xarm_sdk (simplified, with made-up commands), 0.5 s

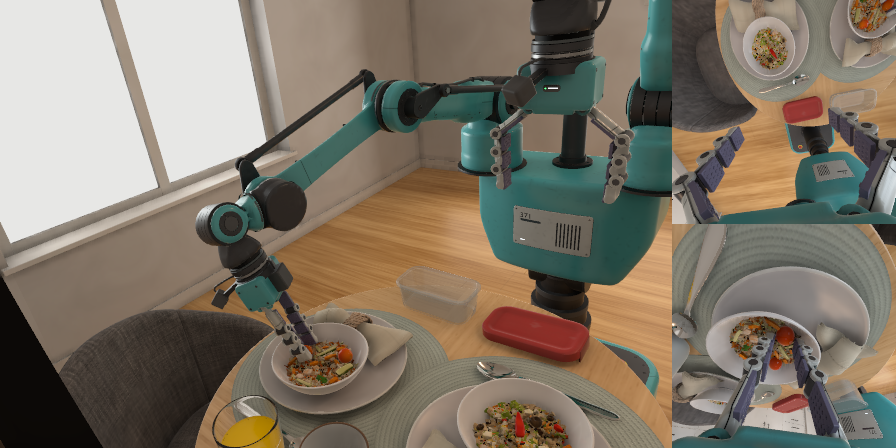R 737 -201 813, -21 30 -93, -87 -49 4, 28. L 567 147 1082, 0 0 -100, 0 -100 0, 116. Camera 1150 330 1328, -65 -64 -41, -65 75 -14
right.set_servo_cartesian([736.5, -200.6, 813.0, 177.7, 21.1, -61.6])
right.set_gripper_position(207)
left.set_servo_cartesian([567.1, 146.7, 1082.3, -179.9, 0.1, 0.0])
left.set_gripper_position(850)

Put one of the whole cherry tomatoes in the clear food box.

right.set_servo_cartesian([734.7, -200.1, 828.6, 177.8, 20.9, -61.6])
right.set_gripper_position(185)
left.set_servo_cartesian([567.0, 146.7, 1082.4, -180.0, 0.1, 0.0])
